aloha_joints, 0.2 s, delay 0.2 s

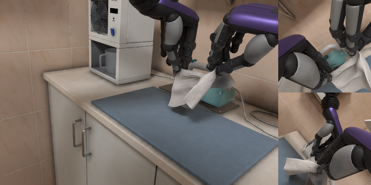R joints -49 102 57 110 129 -17 -52, 824 -440 1052, 57 25 -79, 46 69 55, 0, tips 26 69 219, 37 93 221, 7 90 220, -22 88 213, -48 91 191. L joints 105 -11 -89 55 -109 49 -146, 912 -341 1022, 18 -16 -97, -73 64 -24, 0, tips 26 -69 217, 37 -92 221, 7 -88 218, -22 -88 212, -48 -91 191. Torso joints 337. Camera 169 -255 1204, 93 5 -37, 8 -99 7
[1.837, -0.183, -1.556, 0.962, -1.898, 0.850, -2.555, 0.00, 0.026, -0.069, 0.217, 0.037, -0.092, 0.221, 0.007, -0.088, 0.218, -0.022, -0.088, 0.212, -0.048, -0.091, 0.191, -0.858, 1.779, 0.987, 1.928, 2.255, -0.302, -0.901, 0.00, 0.026, 0.069, 0.219, 0.037, 0.093, 0.221, 0.007, 0.090, 0.220, -0.022, 0.088, 0.213, -0.048, 0.091, 0.191, 0.337]

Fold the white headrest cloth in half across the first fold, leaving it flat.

[1.837, -0.184, -1.556, 0.961, -1.899, 0.850, -2.555, 0.00, 0.029, -0.093, 0.209, 0.035, -0.076, 0.214, 0.008, -0.084, 0.216, -0.022, -0.088, 0.212, -0.048, -0.091, 0.191, -0.858, 1.779, 0.988, 1.927, 2.255, -0.303, -0.901, 0.00, 0.029, 0.099, 0.208, 0.035, 0.074, 0.214, 0.008, 0.082, 0.216, -0.022, 0.088, 0.213, -0.049, 0.091, 0.191, 0.337]
